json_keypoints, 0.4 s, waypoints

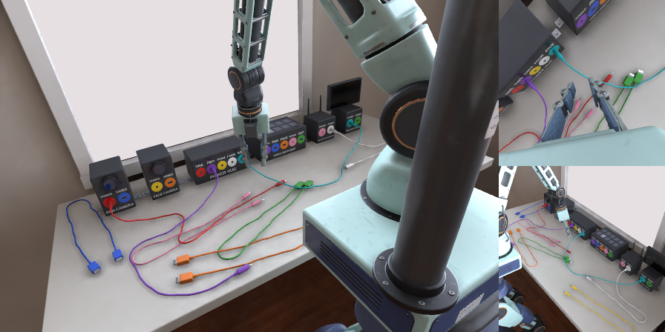R 492 49 877, 24 -12 -96, -48 -88 -1, 34. Base. Camera -208 390 1303, 79 -36 -50, -46 -88 -10
{"arm": {"points": [463.4, 63.9, 992.4, 504.7, 72.7, 876.9, 478.9, 25.6, 876.6]}, "base": [0.0, 0.0, 0.000]}

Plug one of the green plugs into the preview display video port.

{"arm": {"points": [413.9, -20.4, 986.4, 454.1, -29.6, 870.6, 410.9, -61.6, 870.6]}, "base": [-0.6, -0.1, 0.000]}
